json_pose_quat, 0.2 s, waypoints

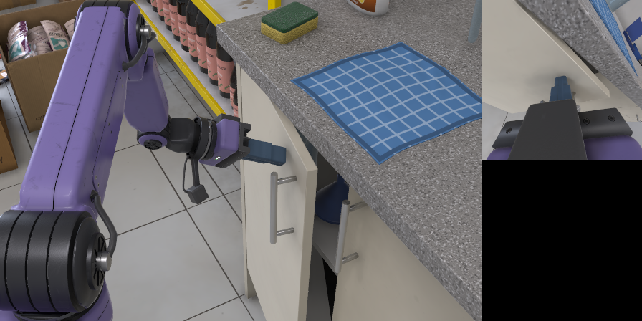R 626 -71 826, 44 -79 -43, -30 -58 76, 0. Camera -109 -267 1506, 70 25 -67, 31 -95 -3
{"arm": {"position": [0.626, -0.071, 0.826], "rotation": [0.460, 0.844, -0.026, 0.274], "gripper": 0.000}}

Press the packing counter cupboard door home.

{"arm": {"position": [0.650, -0.105, 0.824], "rotation": [0.486, 0.813, -0.004, 0.322]}}
